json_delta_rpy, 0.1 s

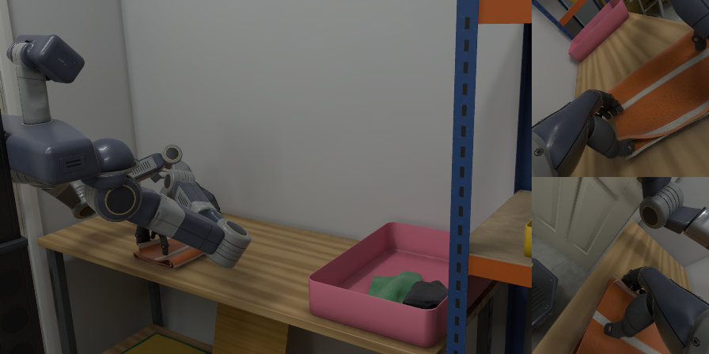R 360 100 836, 0 -1 -100, -18 98 -1, 75, tips 15 2 124, 21 92 125, 4 92 125, -12 93 122, -27 91 108. L 562 140 836, -1 -1 -100, -18 98 -1, 59, tips 15 -10 125, 21 -84 125, 4 -84 125, -13 -84 122, -27 -86 109. Base. Camera -562 -1389 1522, 65 71 -28, 72 -69 -5

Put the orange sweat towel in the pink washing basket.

{"right": {"position": {"x": -0.8, "y": 4.4, "z": -0.1}}, "left": {"position": {"x": -0.9, "y": 4.6, "z": -0.3}, "rotation": {"roll": 0.3, "pitch": 0.1, "yaw": 0.0}}}
